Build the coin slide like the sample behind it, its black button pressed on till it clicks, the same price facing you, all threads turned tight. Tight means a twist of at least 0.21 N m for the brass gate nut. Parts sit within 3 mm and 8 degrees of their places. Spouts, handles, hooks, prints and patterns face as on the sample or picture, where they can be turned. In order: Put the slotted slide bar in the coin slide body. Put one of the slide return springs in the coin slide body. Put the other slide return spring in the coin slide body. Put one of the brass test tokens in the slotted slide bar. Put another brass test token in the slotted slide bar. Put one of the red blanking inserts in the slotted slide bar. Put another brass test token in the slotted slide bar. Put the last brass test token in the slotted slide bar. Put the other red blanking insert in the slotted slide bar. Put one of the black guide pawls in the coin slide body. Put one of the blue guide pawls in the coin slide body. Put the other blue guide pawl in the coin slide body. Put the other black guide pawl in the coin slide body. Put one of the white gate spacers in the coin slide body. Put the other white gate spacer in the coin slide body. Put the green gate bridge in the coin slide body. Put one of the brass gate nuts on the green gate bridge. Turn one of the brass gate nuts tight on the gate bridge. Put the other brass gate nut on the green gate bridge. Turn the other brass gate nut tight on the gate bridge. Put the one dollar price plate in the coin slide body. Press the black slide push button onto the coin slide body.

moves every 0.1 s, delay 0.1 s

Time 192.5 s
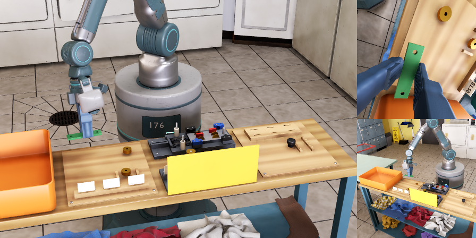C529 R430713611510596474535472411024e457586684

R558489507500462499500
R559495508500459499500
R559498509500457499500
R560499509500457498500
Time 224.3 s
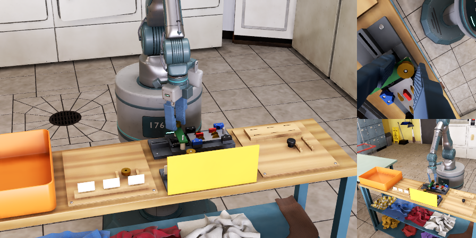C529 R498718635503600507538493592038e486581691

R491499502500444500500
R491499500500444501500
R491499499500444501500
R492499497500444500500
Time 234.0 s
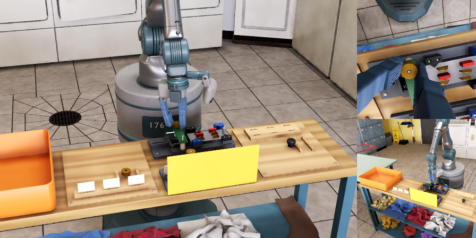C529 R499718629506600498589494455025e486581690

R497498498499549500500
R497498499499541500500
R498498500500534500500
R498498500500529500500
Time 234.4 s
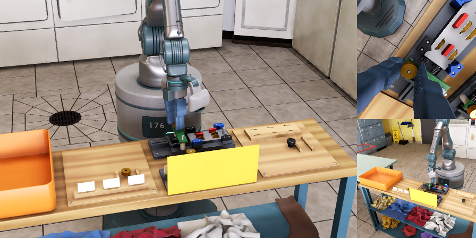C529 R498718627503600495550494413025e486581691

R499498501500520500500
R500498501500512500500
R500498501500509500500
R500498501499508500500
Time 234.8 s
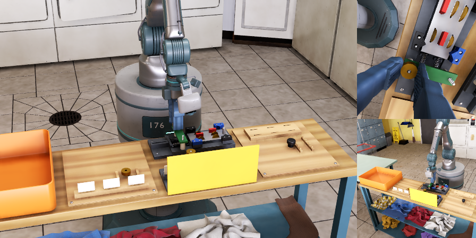C529 R497718627501600495525494403025e486581691

R500498501499508500500
R500499501500508500500
R500499501500508500500
R500499501500500500500
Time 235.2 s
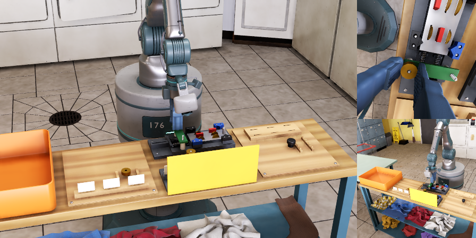C529 R496718627500600494514494401025e486581691

hold
hold
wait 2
R500499501500501500500
R499499501499509500500
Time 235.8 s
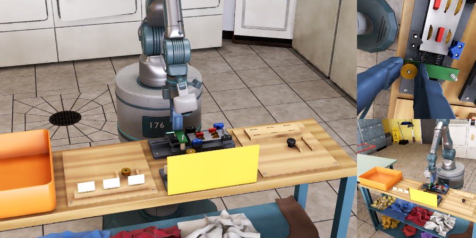C529 R496718627500600495515495401025e486581690

R499499500499518500500
R499499500499514500500
R500499500499506500500
hold
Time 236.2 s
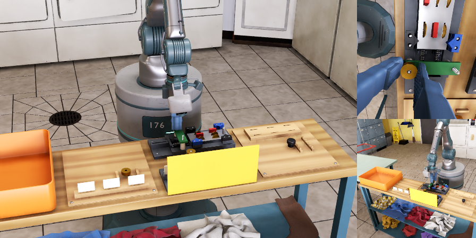C529 R496718627499600494499494400025e486581690

hold
hold
R500499500499501500513
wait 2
R500499501
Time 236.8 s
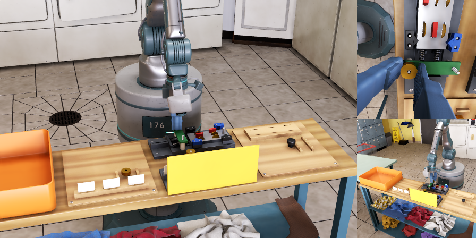C529 R496718627499600494498494400028e486581690

hold
hold
hold
hold
R500497500
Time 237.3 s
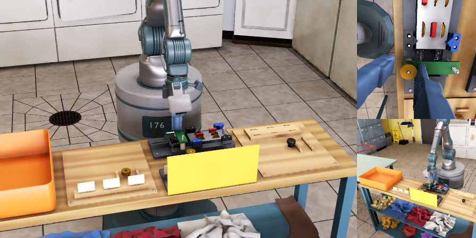C529 R496718627499600493498493400038e486581691

R500494498
R499487498
R497480498500499500500
R487478487500490500500
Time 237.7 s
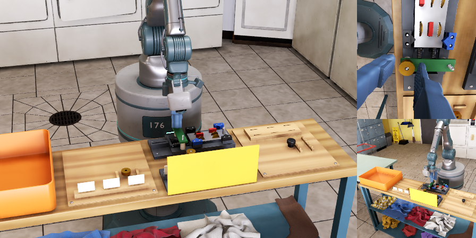C529 R496715626499600493498493400038e486581692

R476481475500479500500
R472489472501465500500
R476495476500455500500
R480497481500450500500
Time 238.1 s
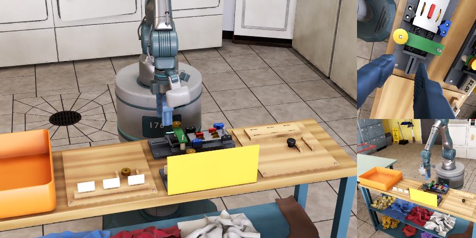C529 R486708614503600495545494411038e482581689

R483498484500449500500
R485499485499448500500
R485499486499448500500
R485499486500449500500
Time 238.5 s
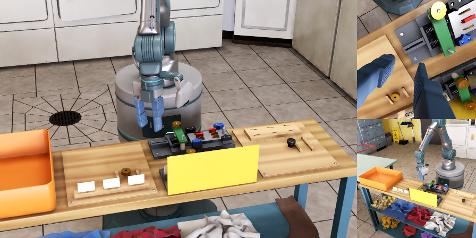C529 R480708608507600498591493459038e479584684

R485499485500449501500
R484499485499448501500
R484499486499448500500
R484499486500449500500
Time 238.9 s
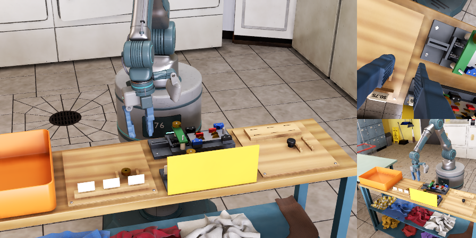C529 R473708601507600503593492535038e476587676

R485500485500449501500
R485501485500449501500
R484502484500449500500
R481505482500450500500
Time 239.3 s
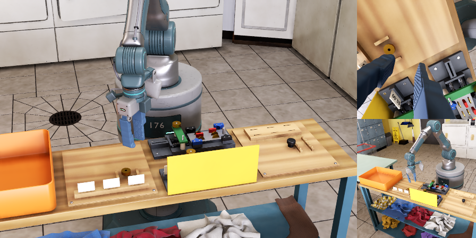C529 R467708594504600507543492590038e474592669

R480509481499454500500
R482516483499464501500
R486521487499476501500
R492519492500488501500
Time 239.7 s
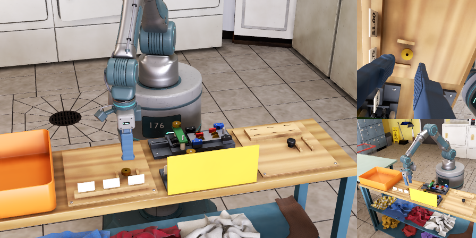C529 R459714585500600508483492598038e471598660

R497513498
R500506500499500500500
hold
hold
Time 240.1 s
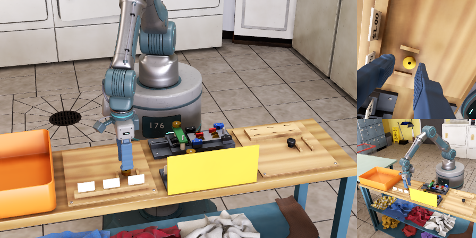C529 R457719583499600508476492597038e470602656

hold
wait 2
R502498502
hold
hold
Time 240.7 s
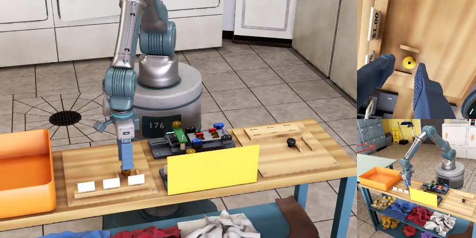C529 R458719584499600508477492597038e470602656

hold
R500508502500500500496
R500517503
R500519502
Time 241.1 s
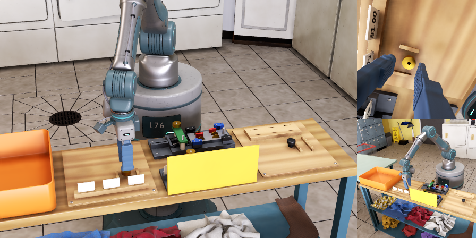C529 R458722584499600508477492597034e470602656

R500515502
R501511501
R501508501
R501503500
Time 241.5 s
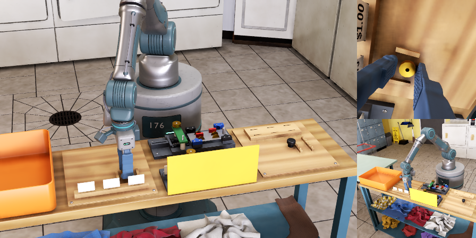C529 R458729584499600508477492597034e470605653

hold
hold
hold
R500499501500500501466
hold
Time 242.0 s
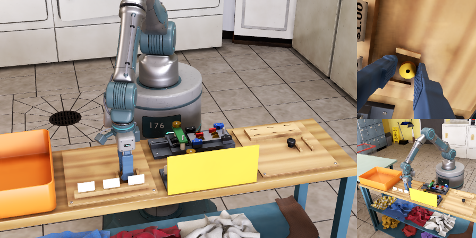C529 R458729584499600508477492597034e470606652

hold
hold
hold
hold
hold
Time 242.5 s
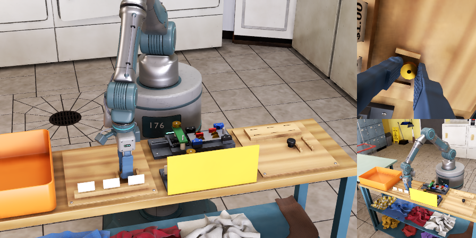C529 R457729584498600508477492597025e470606652

hold
R501488501
R503476502499498500500
R509463506499490500500
R517456511500481500500
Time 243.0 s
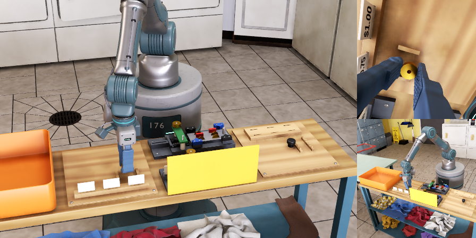C529 R458723585498600507474493596025e470603655

R529461517501470500500
R538473523501462500500
R543486527500458500500
R545494528500458500500
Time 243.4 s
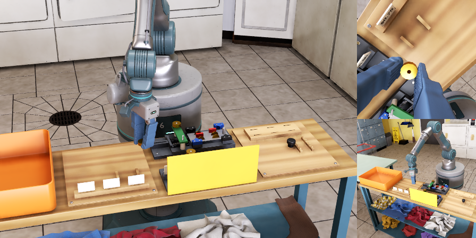C529 R471709593495600505432493573025e477593667

R545499528500460500500
R544501527500465499500
R539502525500476499500
R532504521500487499500
